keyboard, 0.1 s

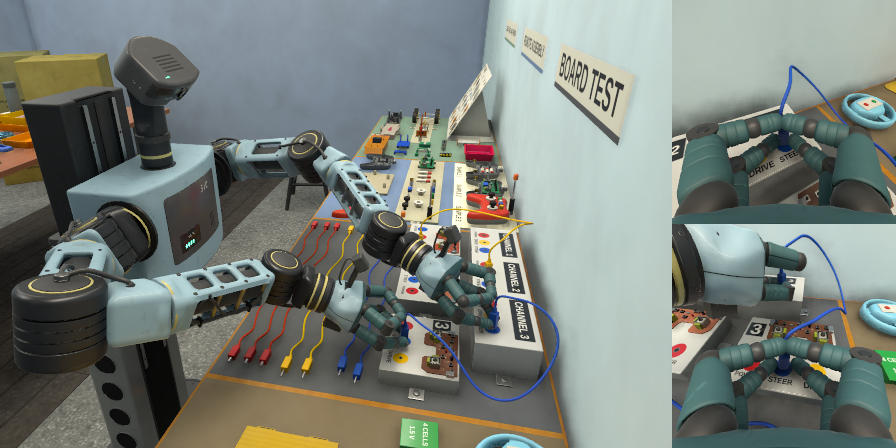R 104 477 622, 92 39 -7, -7 -1 -100, 0, tips 19 -4 109, 19 8 109, -19 15 131, -19 -15 131. L 243 446 617, 73 32 -60, -63 0 -77, 0, tips 19 4 109, 19 -8 109, -19 -11 130, -19 12 130. Base. Camera 539, -1 43 90, 100 1 0

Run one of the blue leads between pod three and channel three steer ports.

L> middle 0 -11 3 ring 0 12 4
